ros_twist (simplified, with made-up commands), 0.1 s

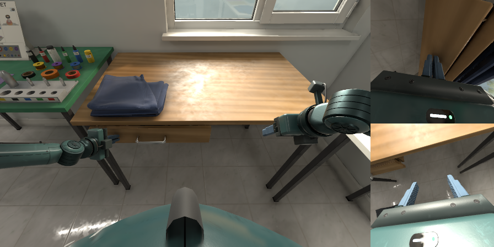R 424 -283 868, 52 0 -85, 0 -100 0, 73. L 544 296 695, 76 -25 -60, 62 0 79, 4. Base. Head 0 46. Camera 110 0 1228, 70 0 -72, 0 -100 0

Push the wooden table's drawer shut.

right_twist: {linear: {x: 0.000, y: 0.000, z: 0.000}, angular: {x: 0.00, y: 0.00, z: 0.00}}
right_gripper: {position: 0.073}
left_twist: {linear: {x: 0.010, y: 0.001, z: 0.000}, angular: {x: -0.08, y: 0.01, z: 0.00}}
left_gripper: {position: 0.007}
cmd_vel: {linear: {x: 0.000, y: 0.000}, angular: {z: 0.00}}
head: {pan: 0.00, tilt: 0.00}
